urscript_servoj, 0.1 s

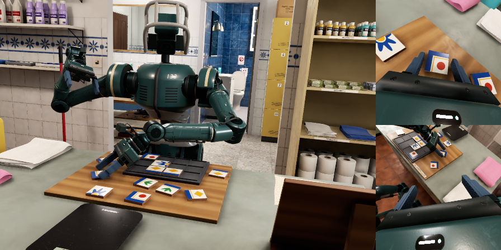R joints 10 64 44 144 -71 92 -11, 302 -255 251, 57 54 -62, 80 -52 29, 110. L joints 65 27 -73 89 -115 40 3, 584 -25 31, 46 -66 -59, -82 -57 0, 66. Torso joints 341. Base. Camera 1425 441 413, -95 -22 -23, -23 97 5
servoj([0.1733, 1.1154, 0.7747, 2.5104, -1.2344, 1.6028, -0.1848]) # right
rq_move(0) # right
servoj([1.1336, 0.4778, -1.2753, 1.5467, -2.0006, 0.7019, 0.0541]) # left
rq_move(103) # left
set_torso([0.341])
set_base([0.000, 0.000, 0.0000])

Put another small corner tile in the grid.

rq_move(142) # left
